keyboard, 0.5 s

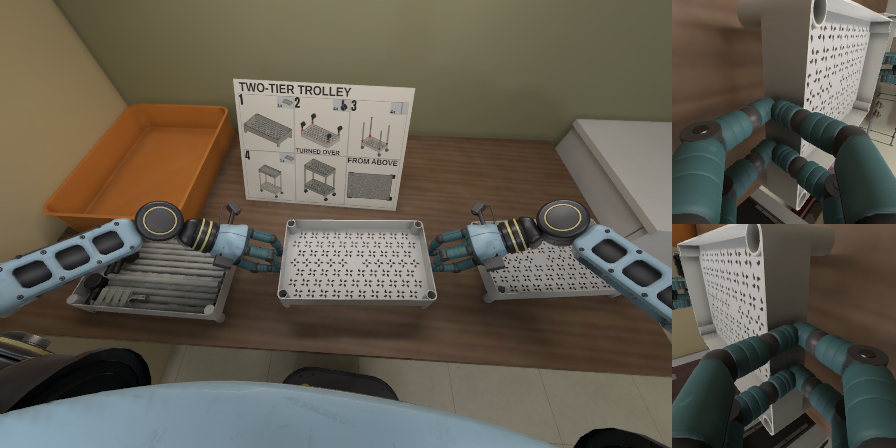R 198 498 250, -80 60 2, 60 80 0, 0, tips 19 4 127, 19 12 133, -19 11 132, -19 2 126. L -118 500 250, 80 60 1, 60 -80 -1, 0, tips 19 -2 128, 19 -13 133, -19 -13 134, -19 -3 127. Base. Head 8 56. Camera 589, 0 83 56, 100 0 0

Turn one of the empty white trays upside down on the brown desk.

R> d17 r49 w1 i17 q1 j7 thumb 0 -3 0 index 0 1 1 middle 0 1 1 ring 0 -1 1 L> d12 r49 w4 i17 e2 l7 thumb 0 -20 -13 index 0 32 -24 middle 0 32 -24 ring 0 -30 -22
